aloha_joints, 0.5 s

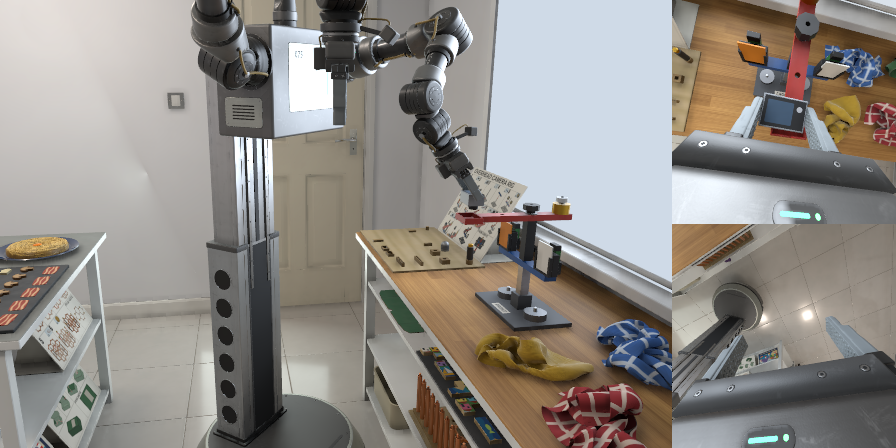R joints -28 138 27 110 -64 34 113, 460 -421 558, 0 0 -100, 48 -88 0, 110. L joints 105 -8 -131 101 -74 -13 56, 546 118 333, 44 35 -82, 62 -79 -1, 57. Torso joints 929. Base. Camera 955 -1287 629, -48 84 -26, 86 50 0
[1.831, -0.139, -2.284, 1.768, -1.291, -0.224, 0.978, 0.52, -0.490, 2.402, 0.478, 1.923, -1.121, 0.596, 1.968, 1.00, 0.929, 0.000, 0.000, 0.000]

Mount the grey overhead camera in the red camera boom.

[1.802, -0.205, -2.274, 1.672, -1.315, -0.186, 0.994, 0.43, -0.491, 2.404, 0.480, 1.924, -1.121, 0.596, 1.972, 1.00, 0.929, 0.000, 0.000, 0.000]
